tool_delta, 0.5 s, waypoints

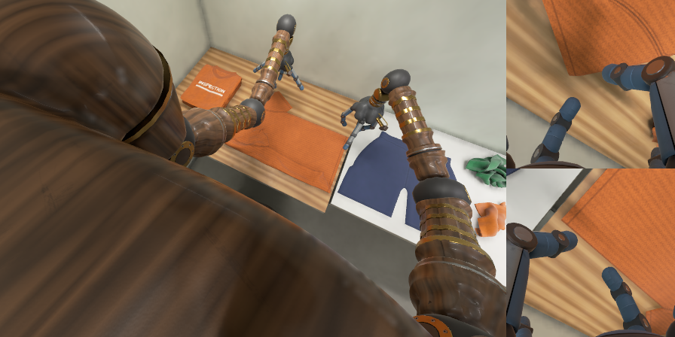R 512 755 497, 0 100 0, -89 0 46, 50, tips 0 -35 179, 146 0 157, 0 35 179, -146 0 158. L 139 756 802, 0 100 0, -45 0 -89, 45, tips 0 32 179, 146 0 157, 0 -33 179, -145 0 158. Base. Head 38 70. Camera 1696, 0 94 33, 100 0 0

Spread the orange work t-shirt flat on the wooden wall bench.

R500500531500500500500t500499500i500500500m500500500r500500500 L501500531500500500499t500500500i500500500m500500500r500500500 B500500500
